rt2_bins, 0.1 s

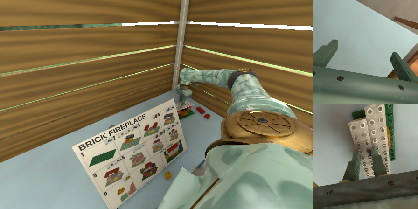R 420 -631 828, 1 0 -100, -93 36 -1, 25. L 351 290 1010, 0 0 -100, 0 100 0, 110. Base. Head -48 40. Camera 155 -63 1308, 51 -57 -64, -74 -67 0

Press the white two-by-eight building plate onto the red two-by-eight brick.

0 128 128 128 128 128 128 253 128 128 128 128 128 128 0 128 128 128 128 128
